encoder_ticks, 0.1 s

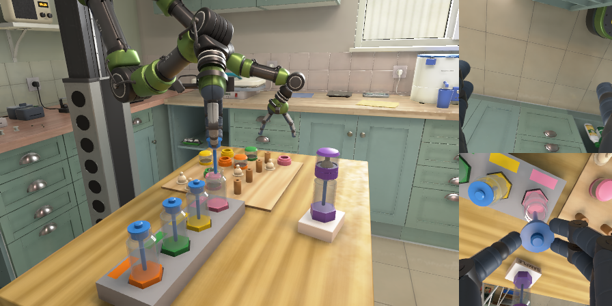R joints 23 19 100 -29 -92 -139, 538 -467 1070, -2 2 -100, -30 95 3, 27, tips 0 -22 145, 12 22 147, -12 22 146. L joints 0 39 36 0 -116 0, 601 220 895, 0 0 -100, -100 0 0, 126, tips 0 75 145, 12 -74 147, -12 -74 147. Torso joints 765. Base. Camera 748 -1087 1262, -26 91 -33, 96 26 -2
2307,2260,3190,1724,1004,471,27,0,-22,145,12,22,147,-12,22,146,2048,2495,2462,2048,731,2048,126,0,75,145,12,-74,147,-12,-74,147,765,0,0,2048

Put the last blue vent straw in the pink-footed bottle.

2307,2242,3144,1723,1058,499,13,0,-14,143,12,16,145,-12,17,145,2048,2496,2462,2048,732,2048,126,0,75,145,12,-74,147,-12,-74,147,765,0,0,2048
